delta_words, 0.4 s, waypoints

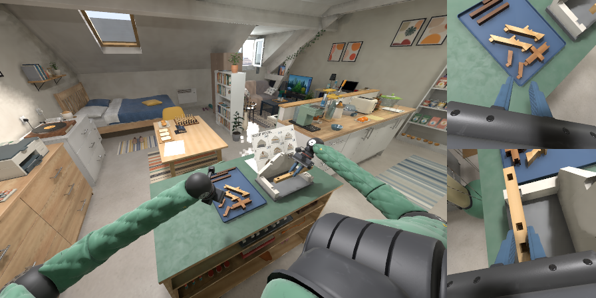R 421 615 690, -53 81 -26, -43 1 90, 21. L -26 548 455, 28 84 47, 88 -4 -47, 29. Base. Camera 1610, 0 54 84, 100 0 0

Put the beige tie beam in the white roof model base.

R left 1 down 2 away 1 tipaway 0 close 21 L right 30 down 127 away 33 tipnear 2 ccw 6 tipleft 3 B500500500
